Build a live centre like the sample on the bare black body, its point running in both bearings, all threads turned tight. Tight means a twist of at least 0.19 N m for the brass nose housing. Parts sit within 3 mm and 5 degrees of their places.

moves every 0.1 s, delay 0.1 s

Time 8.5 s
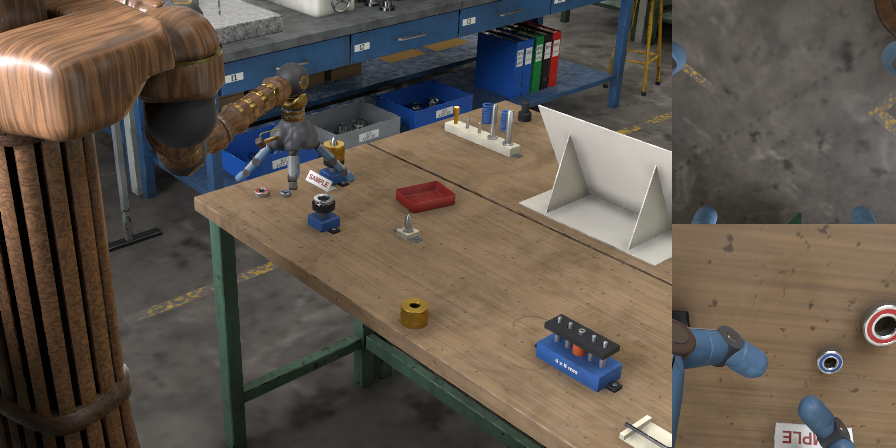C527 R469760807500600500502500600041t500469662i643500660m500530663r354500658e412700719 L316702818510599512552505415195t500610679i610500679m500390679r390500679e407645778

hold
R498497502500501500500
R495492508500503500500
R490491516500506500500
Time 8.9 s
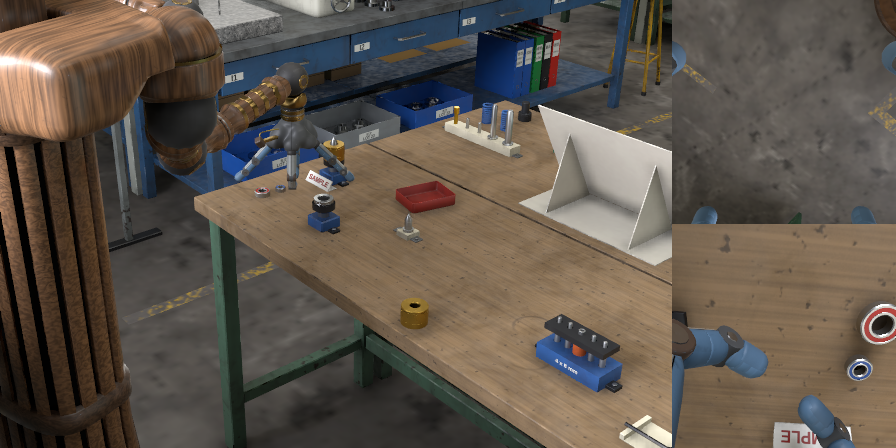C527 R468759808500600500503500600041t500469662i643500660m500530663r354500658e412700719 L316702818510599512552505415195t500610679i610500679m500390679r390500679e407645778

R485495525500508500500
R485502526501508500500
R490507518501506500500
R495507508501503500500
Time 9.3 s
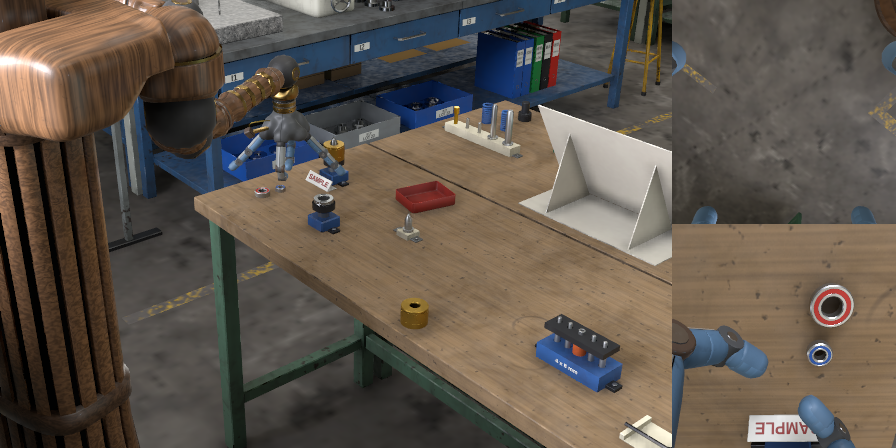C527 R462759818500600499514501599041t500469662i643500660m500530663r354500658e415692724 L316702818510599512552505415195t500610679i610500679m500390679r390500679e407645778

R498503502
hold
hold
hold
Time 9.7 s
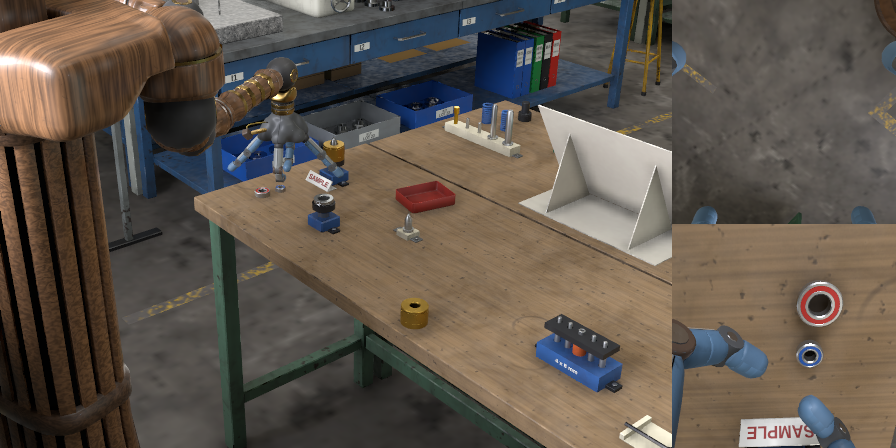C527 R461760820500600500516500599041t500469662i643500660m500530663r354500658e417691725 L316702818510599512552505415195t500610679i610500679m500390679r390500679e407645778

R500499498
hold
R500498497
R500498496
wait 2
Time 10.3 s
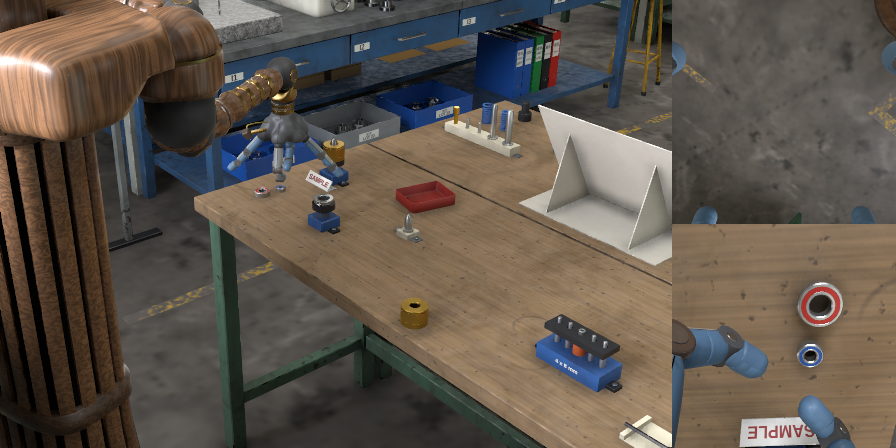C527 R461760819500600500516500599041t500469662i643500660m500530663r354500658e416692724 L316702818510599512552505415195t500610679i610500679m500390679r390500679e407645778

hold
R500498499500497500500e503493504
R499496500500493500500e504493504
R498496501500488500500e506494503
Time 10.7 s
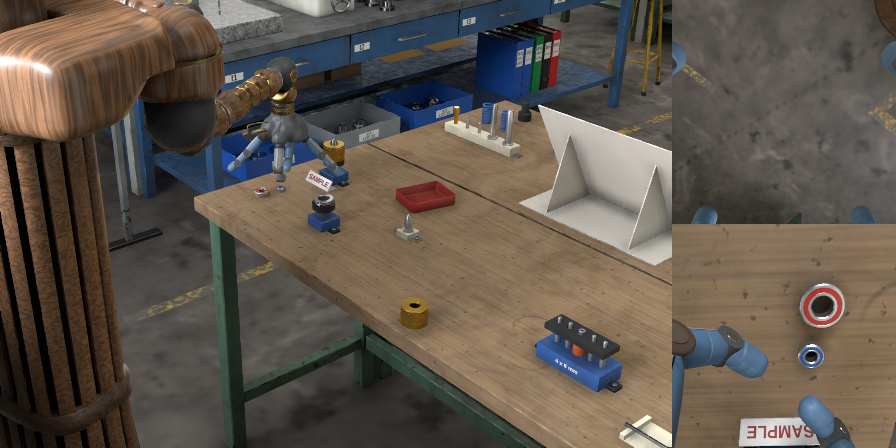C527 R461760819500600500512500599041t500469662i643500660m500530663r354500658e415691725 L316702818510599512552505415195t500610679i610500679m500390679r390500679e407645778

R499497501500484500500e509497501
R499498501500482500500
R499498501500481500500
R499498501500481500500
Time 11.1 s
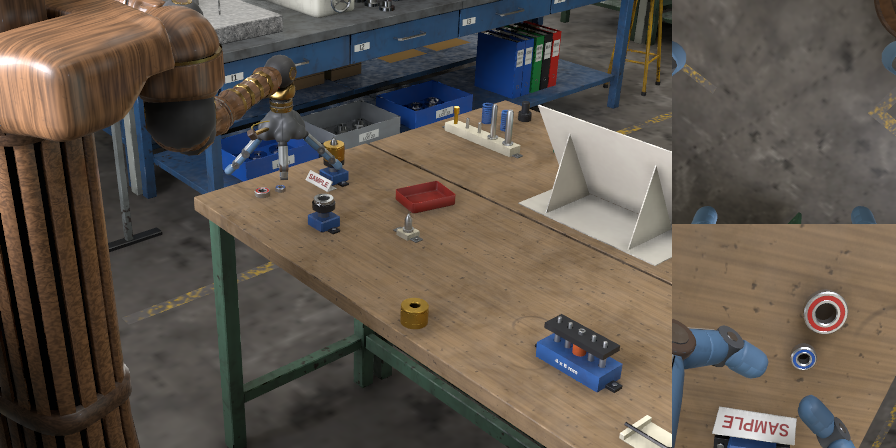C527 R461759821500600499488501599041t500469662i643500660m500530663r354500658e417691725 L316702818510599512552505415195t500610679i610500679m500390679r390500679e407645778

R498498501501481500500
R498499501501481500500
R499499501500481500500
R498499503500481500500r500504500
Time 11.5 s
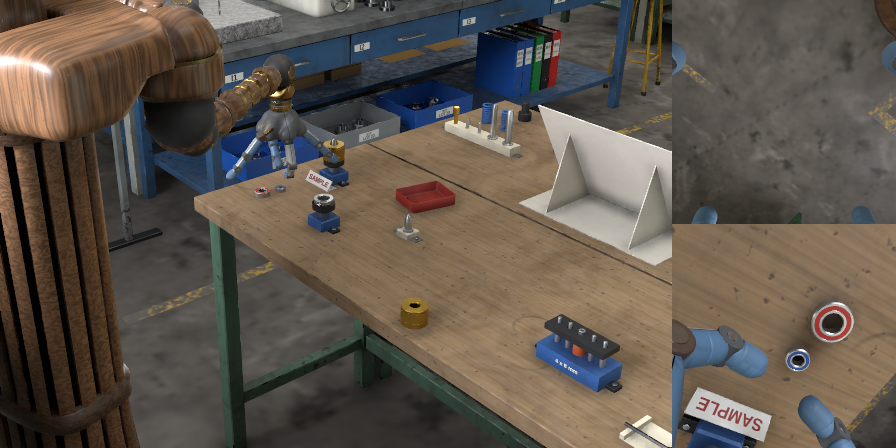C527 R460759821501600500461500592041t500469662i643500660m500530663r355493658e418691725 L316702818510599512552505415195t500610679i610500679m500390679r390500679e407645778

R496500506500478501500r498511499e510490505
R494500508500475501500r497517498e510489506
R491501510499472502500r495524497e513487507
R489502511498468502500r493531497
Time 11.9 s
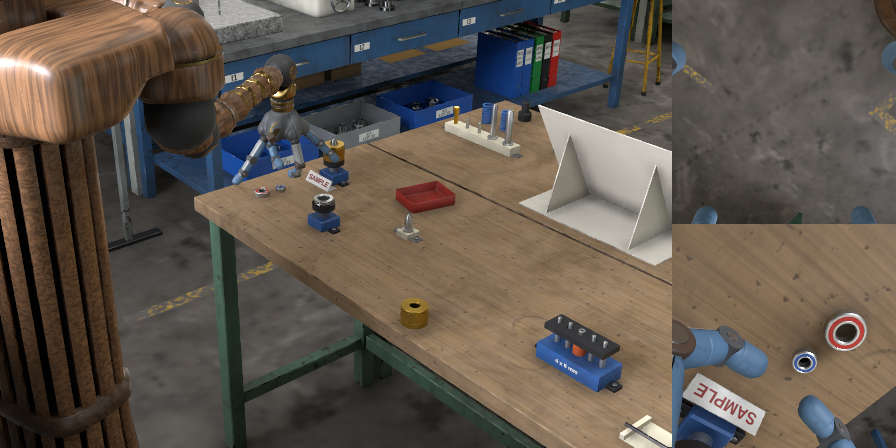C527 R463758820502600501446500584041t500469662i643500660m500530663r363475662e419692724 L317701817510599512551505414195t500610679i610500679m500390679r390500679e407645777

R485504514498464503500r489535494
R482505518497461503500r485538491
R479506521496458504500r484541490
R493501515496465502500r467531474
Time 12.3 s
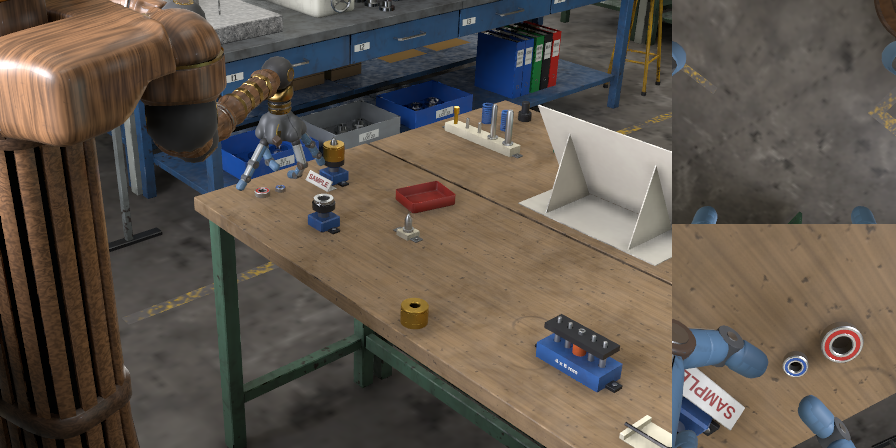C527 R459760823502600503426500567041t500469662i643500660m500530663r367501668e418694723 L317701817510599512552505415195t500610679i610500679m500390679r390500679e408646777

R500501501498478502500r493496493
R501497496500488501500r497488498
R502496494r498488499
R500498496r496494497
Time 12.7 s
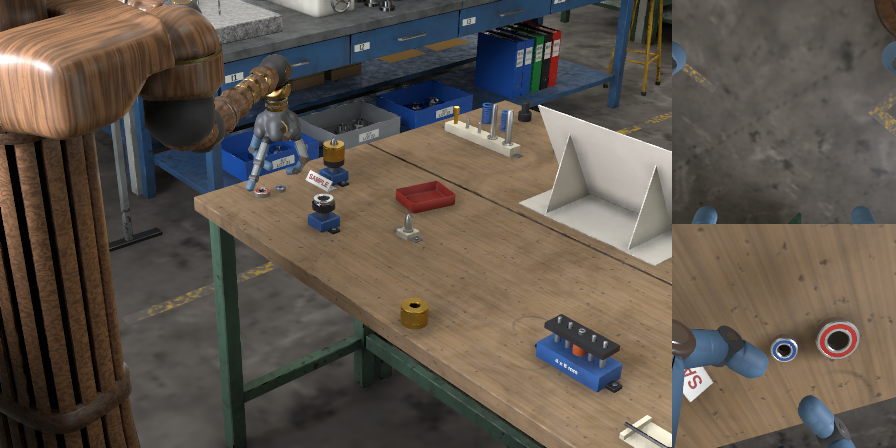C527 R458760826501600500411501547041t500469662i643500660m500530663r356504660e422690726 L316702818510599512552505415195t500610679i610500679m500390679r390500679e407645778

Rr497497497
Rr499499499
hold
R500498499
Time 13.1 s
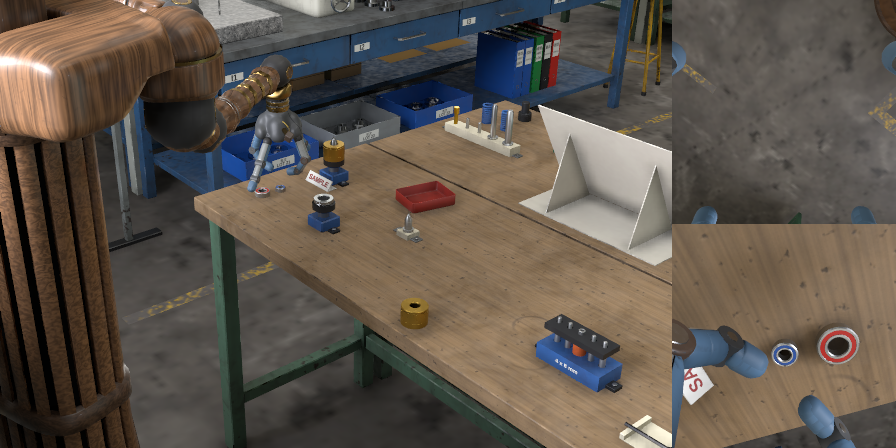C527 R458761825501600500411500546041t500469662i643500660m500530663r354500657e423690726 L316702818510599512552505415195t500610679i610500679m500390679r390500679e407645778

R500498499
hold
hold
hold
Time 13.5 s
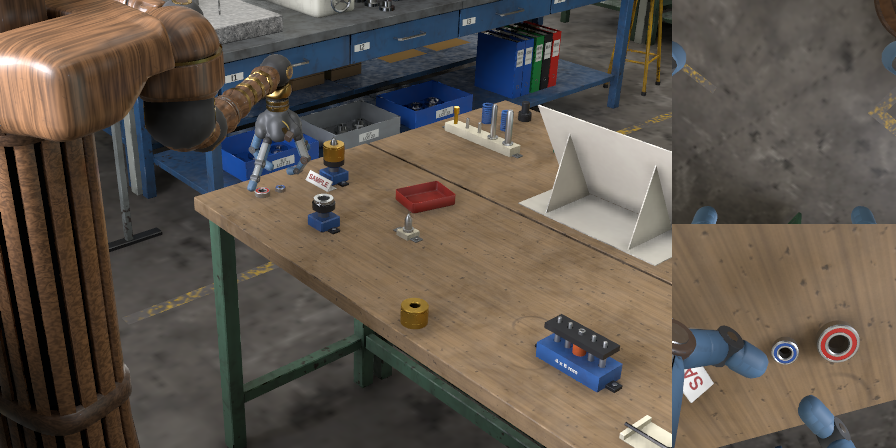C527 R458760826500600500411500546041t500469662i643500660m500530663r354500657e423689726 L316702818510599512552505415195t500610679i610500679m500390679r390500679e407645778

R500510498
R500521497
R500527497500500501500
R500526498
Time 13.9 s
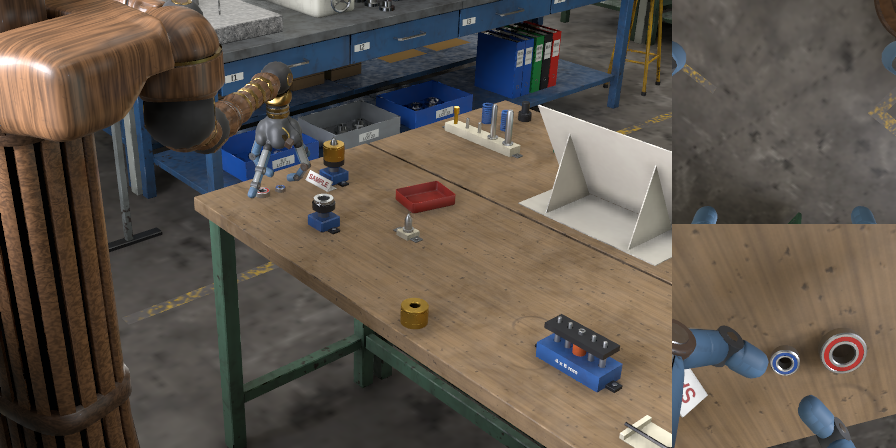C527 R458767826500600500411500546041t500469662i643500660m500530663r354500657e424690726 L316702818510599512552505415195t500610679i610500679m500390679r390500679e407645778

R500520497
R499512497
R499505498
hold
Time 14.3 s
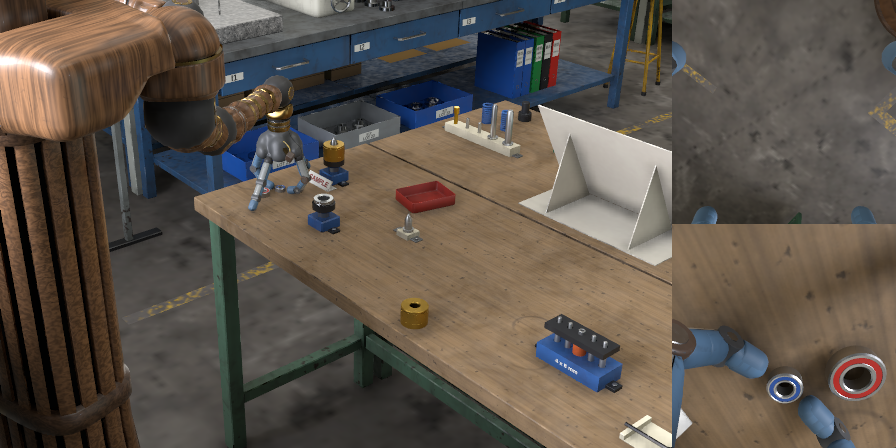C527 R458774826500600500411500546041t500470662i643500660m500530662r354500657e428691726 L316702818510599512552505415195t500610679i610500679m500390679r390500679e407645778

Rt500500501
Rm500501501
Rt500502501i503500498m500498501
Rt500504501m500496501
Rt500504501
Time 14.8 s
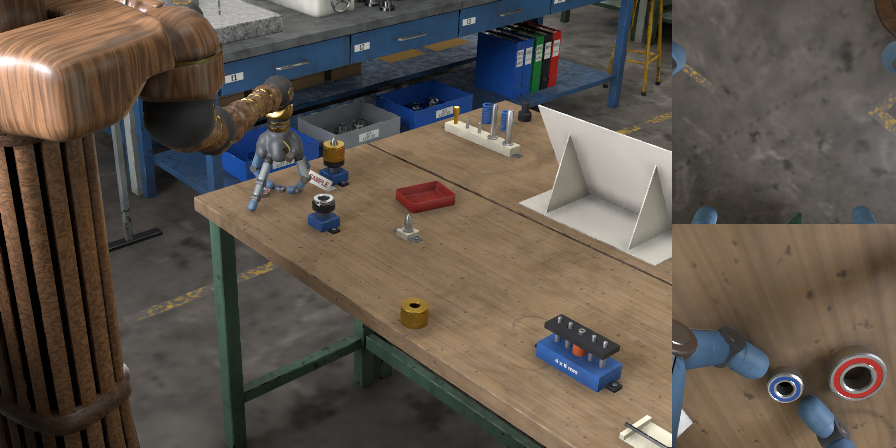C527 R458774826500600500411500546039t500471662i645500659m500529662r354500657e428691726 L316702818510599512552505415195t500610679i610500679m500390679r390500679e407645778

Rt500504500m500496500
Rt500504500m500495500
Rt500504501
Rt500504501m500496501
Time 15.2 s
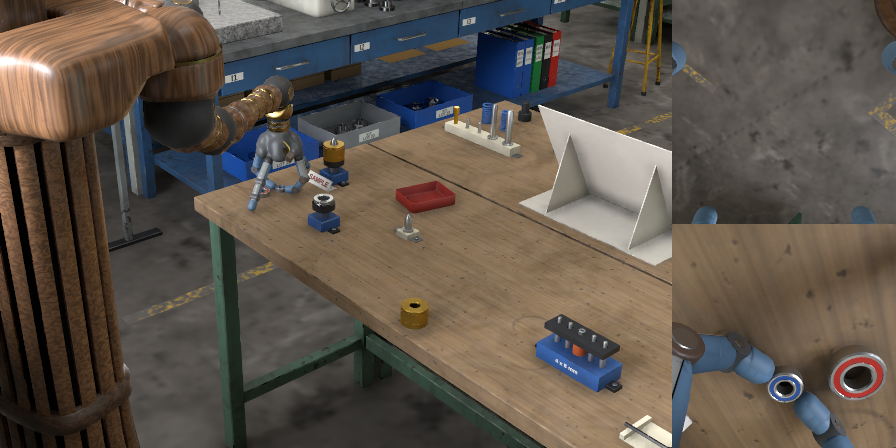C527 R458774826500600500411500546027t500477662i646500657m500524662r354500657e428691726 L316702818510599512552505415195t500610679i610500679m500390679r390500679e407645778

Rt500499501m500499501
Rt500500499i498500501m500498498r502500501
Rt500502498i493500506m500496497r506500505
Ri492500506r508500506
Ri492500506r508500506
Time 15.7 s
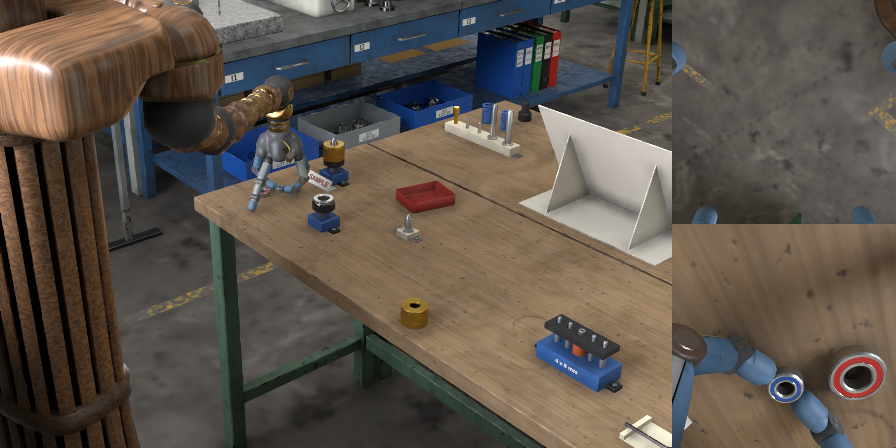C527 R458775826500600500411500546024t500478662i643500659m500522662r357500659e428691726 L316702818510599512552505415195t500610679i610500679m500390679r390500679e407645778

Ri492500506r508500506
Ri492500506r508500506
hold
R500500497
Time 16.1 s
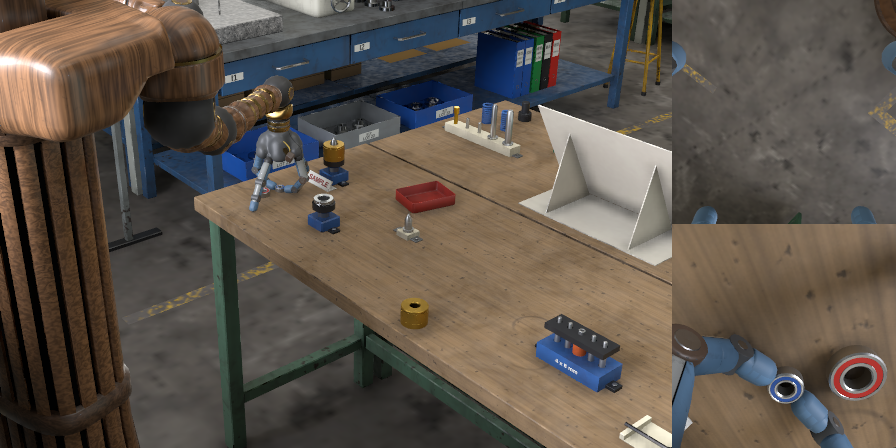C527 R458774826500600500411500546024t500478662i638500664m500522662r362500664e428691726 L316702818510599512552505415195t500610679i610500679m500390679r390500679e407645778

R500498497i492500505r508500505
R500495497
R500490497i492500505r508500505
R499485497i493500504r508500505
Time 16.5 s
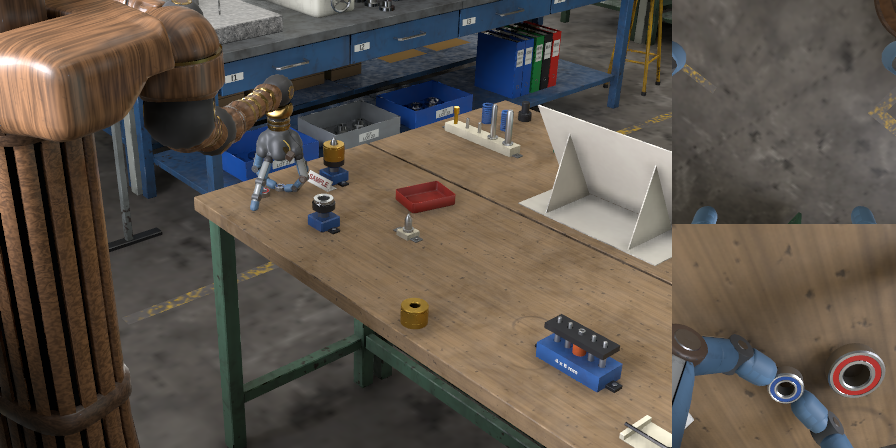C527 R458773826500600500411500546024t500478662i633500667m500522662r367500667e428691726 L316702818510599512552505415195t500610679i610500679m500390679r390500679e407645778

R499479497i494500504r507500504
R500477497i495500503r506500504
R501480498i495500503r505500503e500488506
R500485499
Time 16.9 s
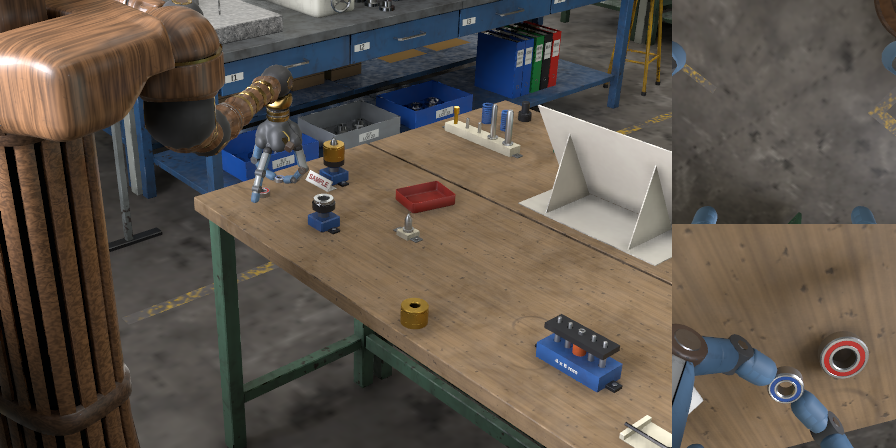C527 R458766825500600500411500546024t500478662i625500672m500522662r376500672e424691725 L316702818510599512552505415195t500610679i610500679m500390679r390500679e407645778

R499492498
hold
hold
hold
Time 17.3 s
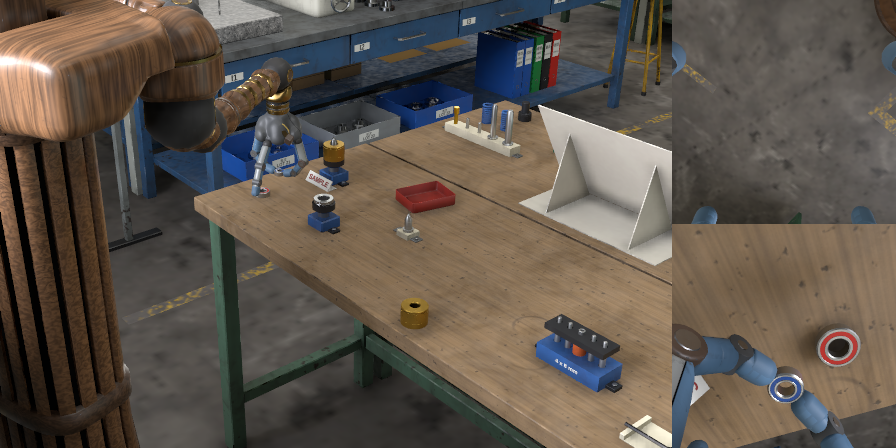C527 R458762826500600500411500546024t500478662i622500674m500522662r379500674e423690726 L316702818510599512552505415195t500610679i610500679m500390679r390500679e407645778

hold
hold
R501498497
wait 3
R500488497
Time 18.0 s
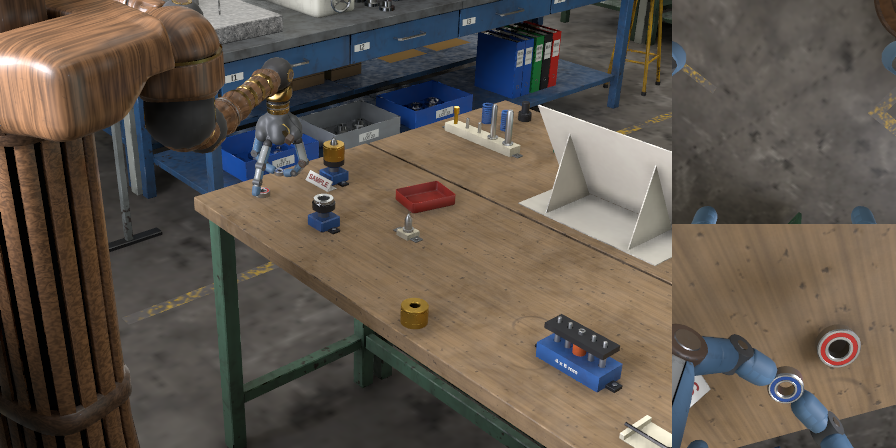C527 R458762825500600500411500546024t500478662i622500674m500522662r379500674e423690726 L316702818510599512552505415195t500610679i610500679m500390679r390500679e407645778

R501477496502500499500
R503468493506500499500
R503465490509500499500
R505463487511500498500
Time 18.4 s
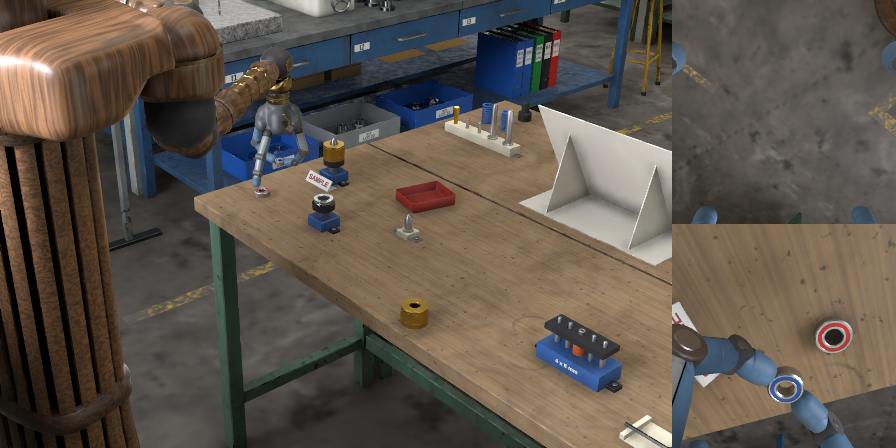C527 R459752824501600506411498546024t500478662i622500674m500522662r379500674e418692724 L316702818510599511552505415195t500610679i610500679m500390679r390500679e407645778

R508466484513500498500
R510469481514500497500e480522482
R513470475515500496500e481525479
R516470470516501496500e486527477
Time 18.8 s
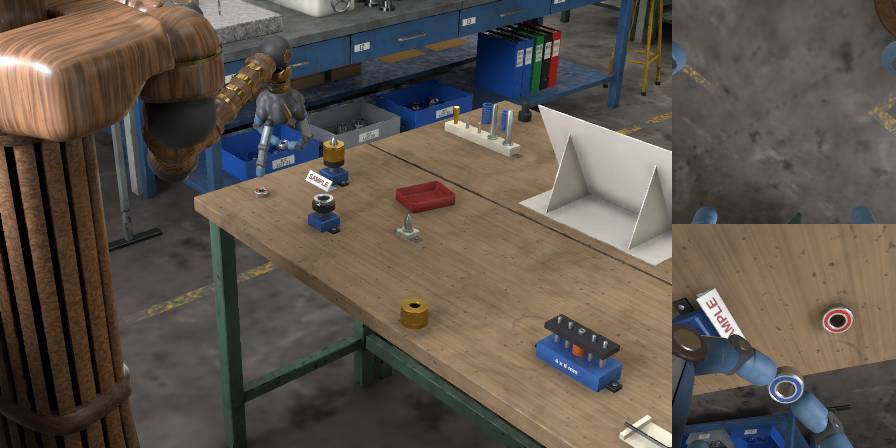C527 R462737818504596527411492544024t500478662i622500674m500522662r379500674e408703717 L316702818510599512552505415195t500610679i610500679m500390679r390500679e407645778

R520472463512501497500e494523481
R524475458506500497500e501516487
R527481455501500497500e507512492
R528487454498501498500e511509495
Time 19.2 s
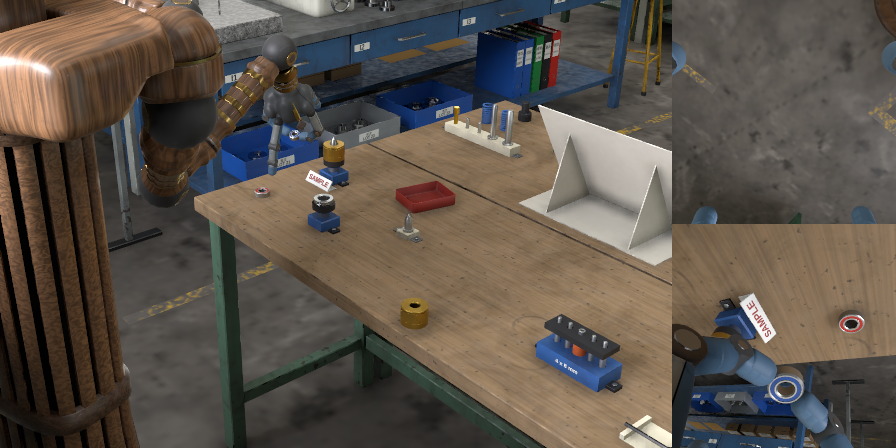C527 R471726802510591541410490543024t500478662i622500674m500522662r379500674e403714707 L316702818510599512552505415195t500610679i610500679m500390679r390500679e407645778

R528494455492501500500e514503502
R527500458487501501500e509488513
R522504466484501503500e503475522
R516507474482500505500e502468526
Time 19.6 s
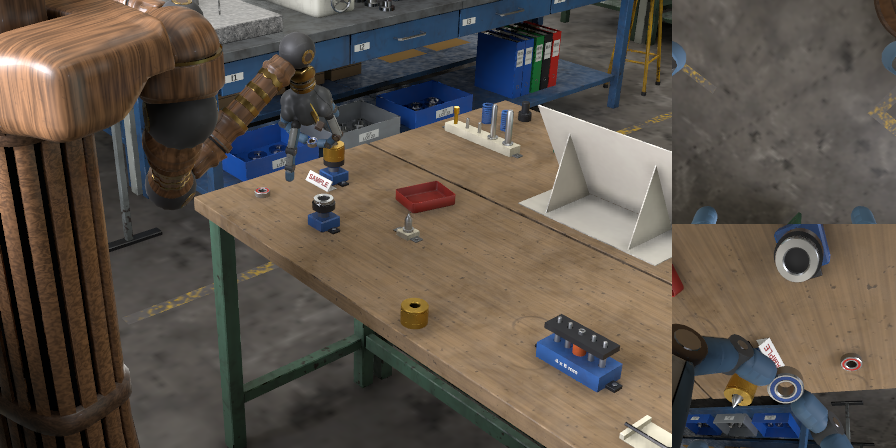C527 R483724784510595530411495545024t500478662i622500674m500522662r379500674e407715707 L316702818510599512552505415195t500610679i610500679m500390679r390500679e407645778

R513510480481500506500e505468525
R512513484482500505500e506470522
R508514488486500504500e502475517
R505514492491500503500e499482511
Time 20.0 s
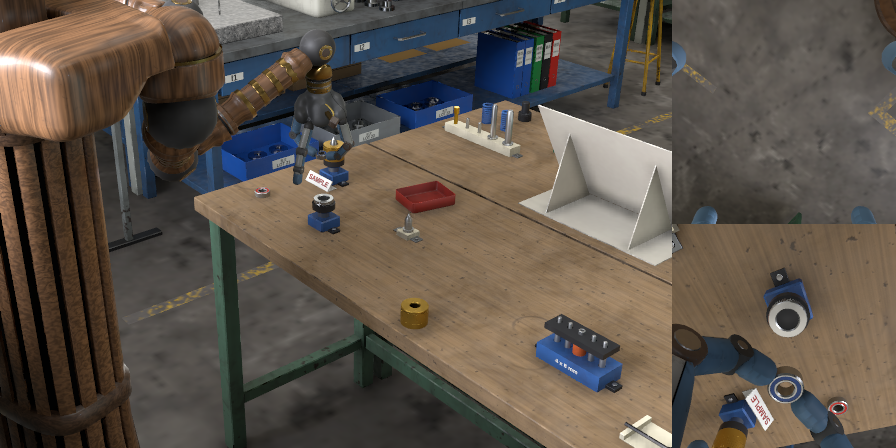C527 R488729775502600506411499545024t500478662i622500674m500522662r379500674e407703717 L316702818510599512552505415195t500610679i610500679m500390679r390500679e407645778

R502508496e499489506
R500502498
hold
hold
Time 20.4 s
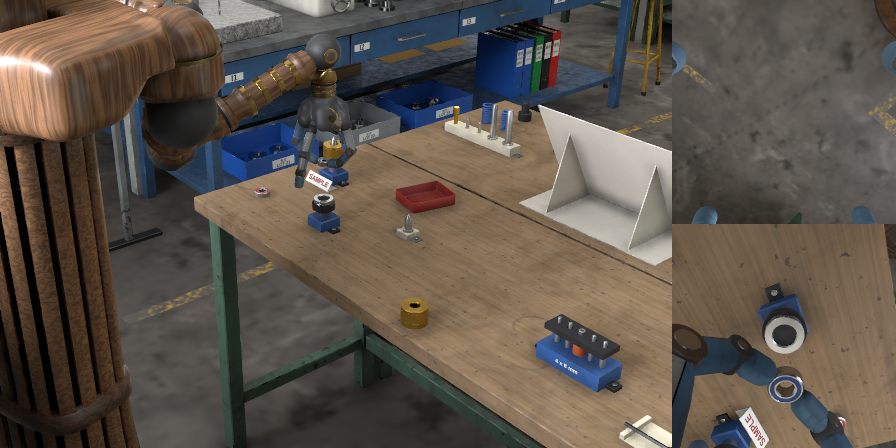C527 R488733774500600500411500545024t500478662i622500674m500522662r379500674e407698720 L316702818510599512552505415195t500610679i610500679m500390679r390500679e407645778

hold
hold
R501500499
hold
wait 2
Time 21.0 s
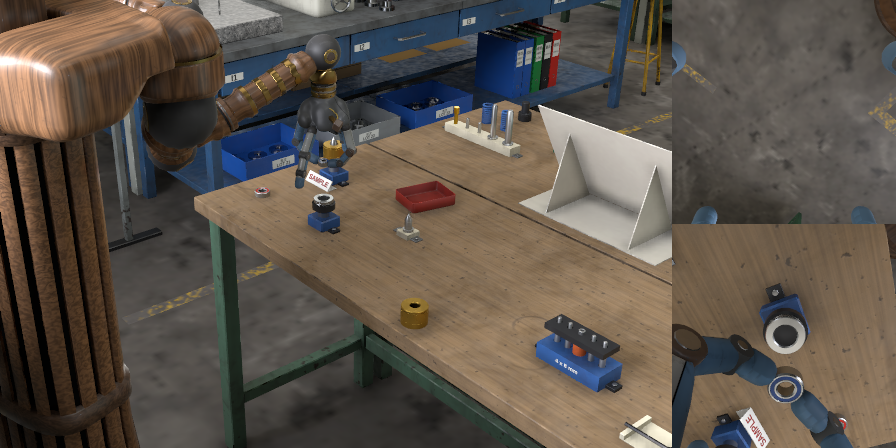C527 R488733774500600500411500545024t500478662i622500674m500522662r379500674e407698719 L316702818510599512552505415195t500610679i610500679m500390679r390500679e407645778

R500509499e497497501
R500521499e492494501
R499532499e487490502
R499539499e486487503
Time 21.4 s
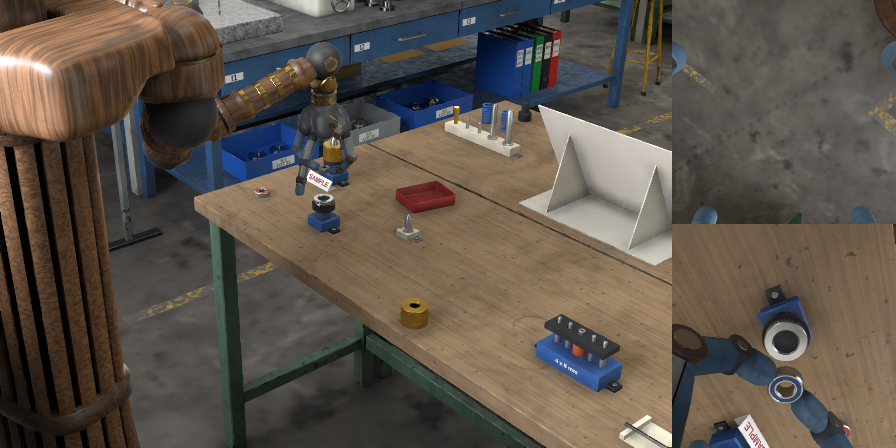C527 R489739774500600500411500545024t500478662i622500674m500522662r379500674e405697720 L316702818510599512552505415195t500610679i610500679m500390679r390500679e407645778

R499535499e492494501
R499525499e498503498
R500516499
R500510499
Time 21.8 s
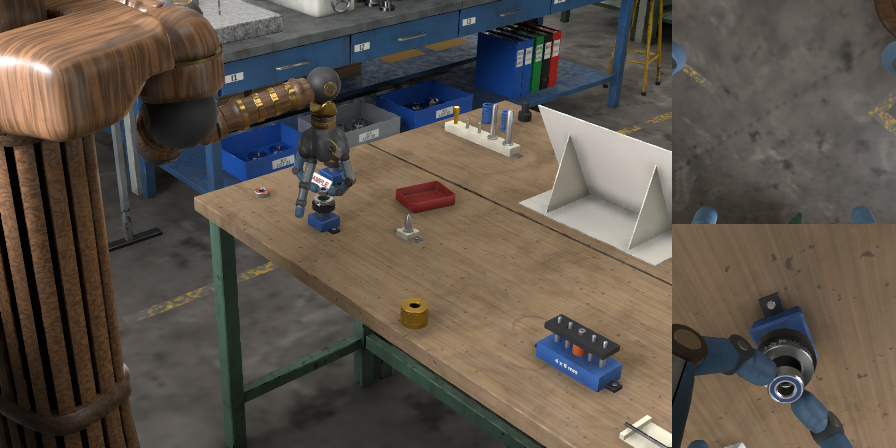C527 R488753775500600500411500545024t500478662i622500674m500522662r379500674e400694720 L316702818510599512552505415195t500610679i610500679m500390679r390500679e407645778

R500505498
Rt500503498i499500501m500497499
hold
hold
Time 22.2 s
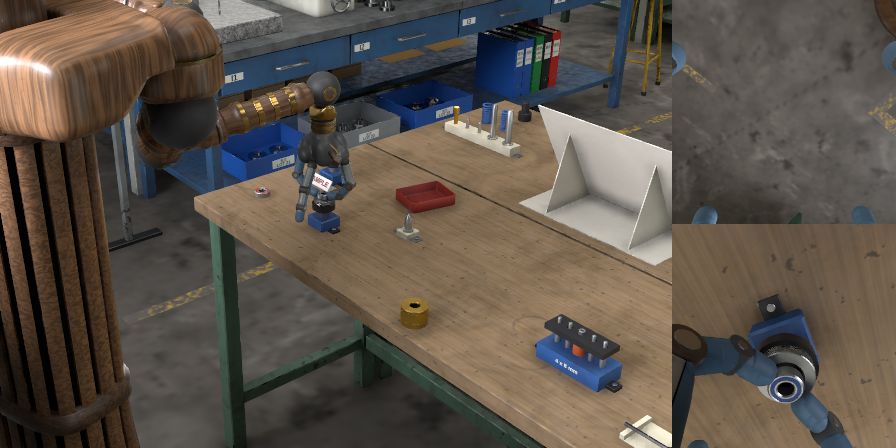C527 R488755775500600500411500545024t500479662i622500674m500522662r379500674e400696719 L316702818510599512552505415195t500610679i610500679m500390679r390500679e407645778

Rt500501499m500499499
Rt500499500i501500499m500500499
Rm500501500
Rt500498500m500502500
Rt500497500m500503500
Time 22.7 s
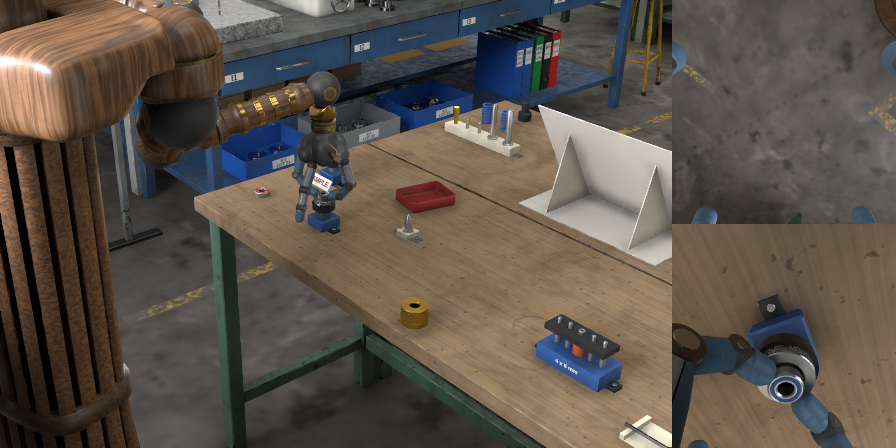C527 R488755775500600500411500545025t500478662i622500674m500523662r379500674e400696719 L316702818510599512552505415195t500610679i610500679m500390679r390500679e407645778

Rt500497500m500503500
Rt500491501i510500495m500508501r490500494
Rt500491501i516500490r484500490
Rt500493501i517500488m500506501r481500488
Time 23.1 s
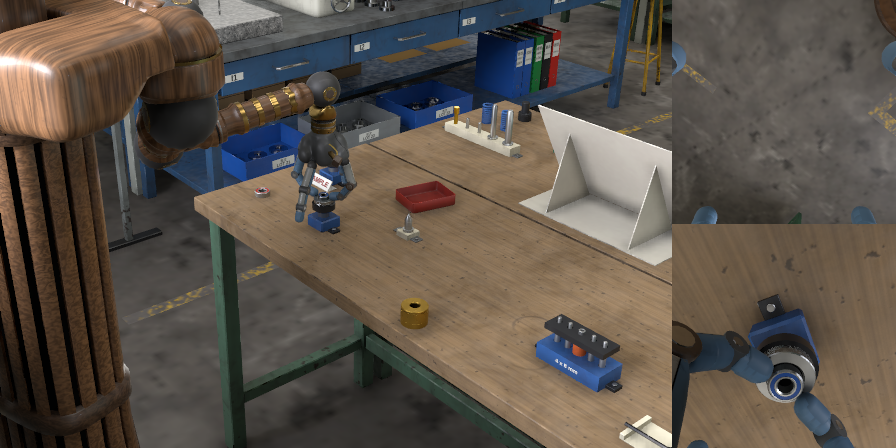C527 R488755775500600500411500545031t500475661i623500673m500526662r378500674e400696719 L316702818510599512552505415195t500610679i610500679m500390679r390500679e407645778

Rt500496501i513500490m500504501r486500490
Rt500499501i509500493r492500493
Rt500501500m500501500r496500497
R500494498r495500496
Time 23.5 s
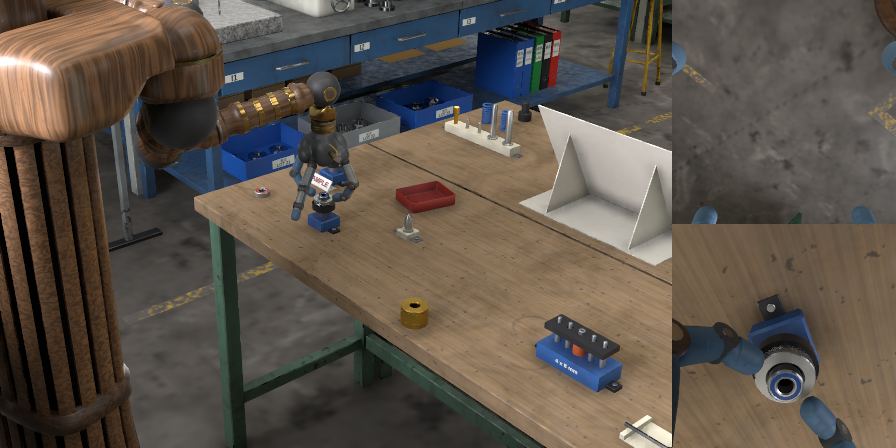C527 R488755775500600500411500545047t500466663i643500660m500533663r359500662e400696719 L316702818510599512552505415195t500610679i610500679m500390679r390500679e407645778

R500485498i501500499
R500480497
R500480497
R500485498
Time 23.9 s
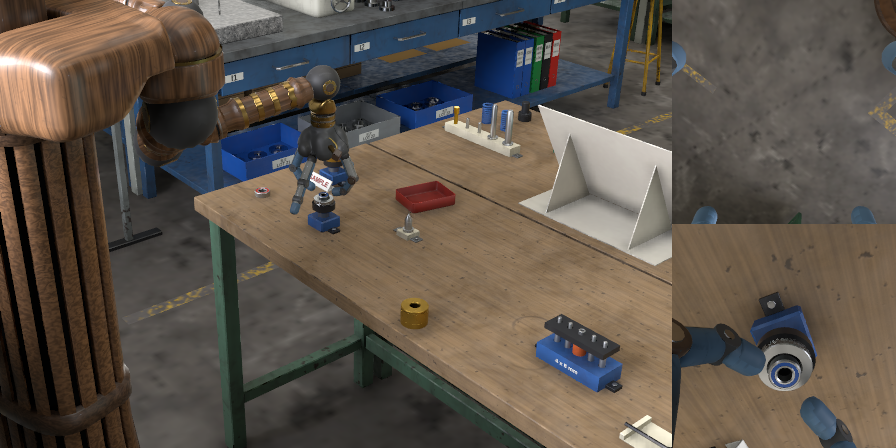C527 R488750774500600500411500545046t500467663i646500658m500533663r355500659e400695719 L316702818510599512552505415195t500610679i610500679m500390679r390500679e407645778

R500492498r498500498
hold
hold
Rt500500501m500500501
Rt500491507i495500504m500509507r502500502
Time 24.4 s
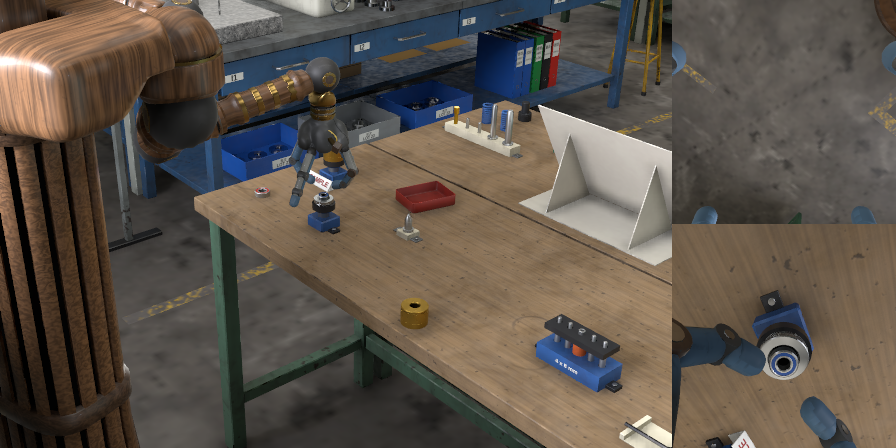C527 R488746774500600500411500545046t500467663i646500657m500533663r356500659e400693720 L316702818510599512552505415195t500610679i610500679m500390679r390500679e407645778

Rt500470517i484500512m500533517r514500510
Rt500444517i472500518m500559517r526500516
Rt500439507i470500516m500559508r529500515
Rt500459499i479500510m500542499r520500508
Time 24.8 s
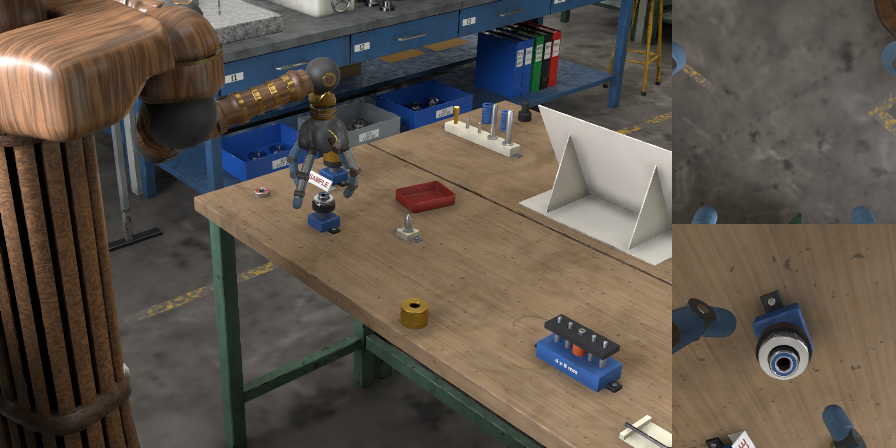C527 R488746774500600500411500545135t500423682i625500672m500577682r376500674e400693720 L316702818510599512552505415195t500610679i610500679m500390679r390500679e407645778

Rt500478496m500522496
Rm500510498
hold
Rt500502500i498500500m500500499r502500500
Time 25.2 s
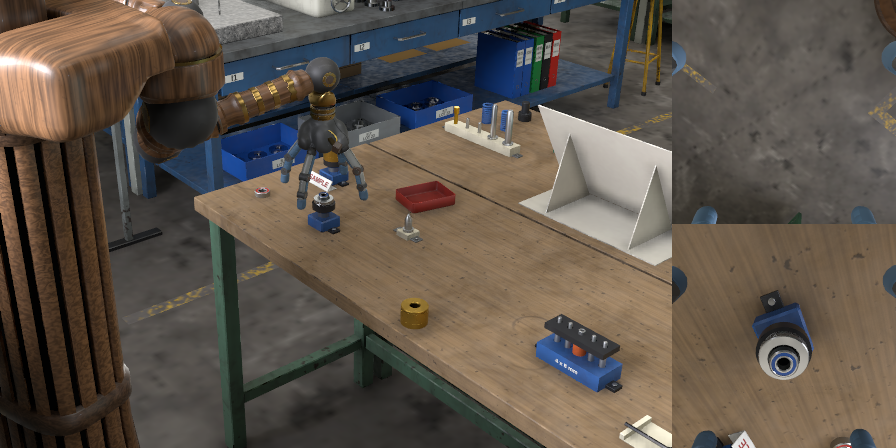C527 R488746774500600500411500545195t500390679i610500678m500609679r390500679e400693720 L316702818510599512552505415195t500610679i610500679m500390679r390500679e407645778

Rt500514501i492500501m500493500r507500501
Ri488500500m500488500r512500500
Rt500510500i488500500m500488500r512500500
Rt500505500i489500500m500489500r511500500
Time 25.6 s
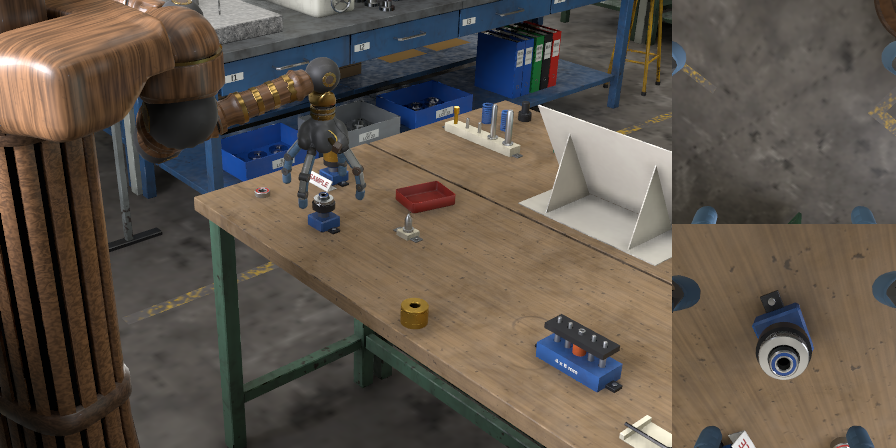C527 R488746774500600500411500545177t500403679i600500679m500599679r400500679e400693720 L316702818510599512552505415195t500610679i610500679m500390679r390500679e407645778

Rt500504500i489500500m500489500r511500500
Rt500504500i489500500m500489500r511500500
Rt500505500i489500500m500489500r511500500
Rt500507500i489500500m500489500r511500500
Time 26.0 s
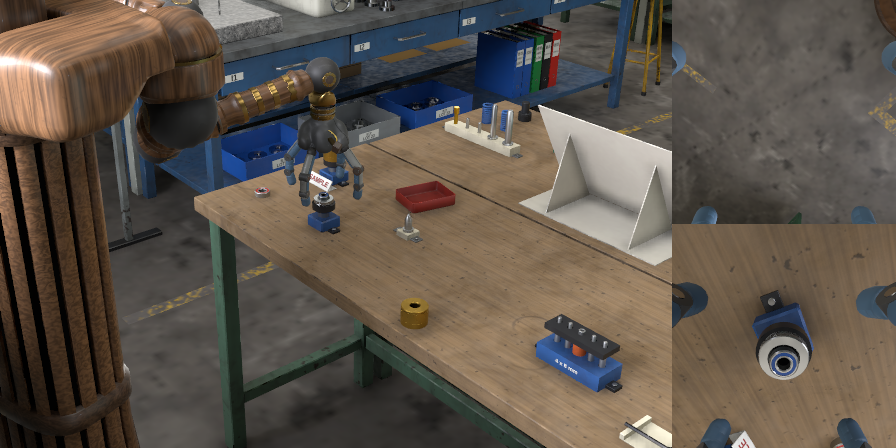C527 R488746774500600500411500545157t500409679i586500679m500586679r414500679e400693720 L316702818510599512552505415195t500610679i610500679m500390679r390500679e407645778

Rt500508500i489500500m500489500r511500500
Rt500508500i489500500m500488500r511500500
Rt500509500i488500500m500488500r512500500
Rt500509500i488500500m500488500r512500500
